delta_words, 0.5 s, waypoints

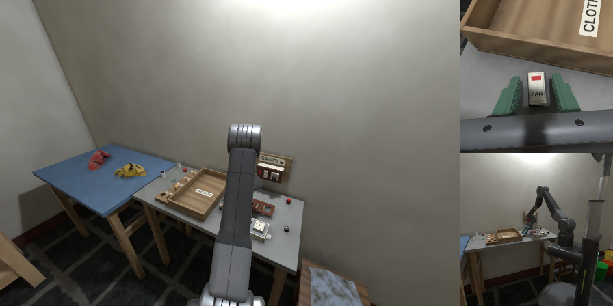R -36 673 661, -70 71 10, 15 0 99, 40. Base. Camera 720, 0 47 88, 100 0 0

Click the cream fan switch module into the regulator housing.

R down 9 tipaway 0 close 30 B500500500
